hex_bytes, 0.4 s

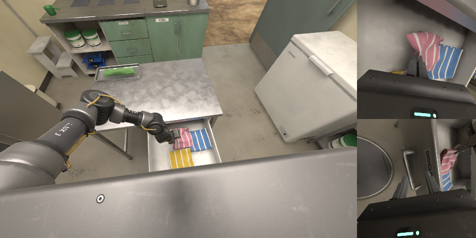R 70 754 13, -35 71 61, -12 -68 73, 44. L -23 767 303, 24 93 29, 94 -29 15, 3. Base. Head -7 60. Camera 1535, 0 87 50, 100 0 0

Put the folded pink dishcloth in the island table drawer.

8008008008008008009A67DF6918967BE7EA7F5FFF800800800800800
